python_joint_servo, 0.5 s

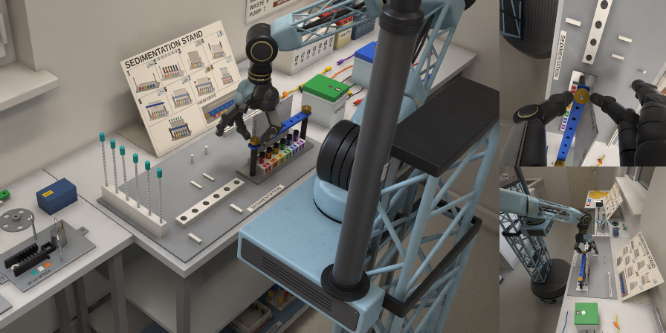R joints 85 61 77 131 -74 62 27, 487 -202 936, -1 1 -100, 98 22 0, 29, tips 0 -29 175, 30 94 176, 0 23 177, -30 95 176. Torso joints 543. Camera -419 969 1952, 49 -63 -60, -76 -65 6
arm.servo_j([1.477, 1.062, 1.348, 2.293, -1.289, 1.085, 0.467])
arm.gripper.move(0.029)
arm.move_thumb(0.000, -0.029, 0.175)
arm.move_index(0.030, 0.094, 0.176)
arm.move_middle(0.000, 0.023, 0.177)
arm.move_ring(-0.030, 0.095, 0.176)
torso.move(0.543)

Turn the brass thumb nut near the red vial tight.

arm.servo_j([1.489, 1.125, 1.389, 2.294, -1.323, 1.153, -0.105])
arm.gripper.move(0.032)
arm.move_thumb(0.000, -0.029, 0.176)
arm.move_index(0.030, 0.115, 0.165)
arm.move_middle(0.000, 0.026, 0.178)
arm.move_ring(-0.030, 0.113, 0.166)
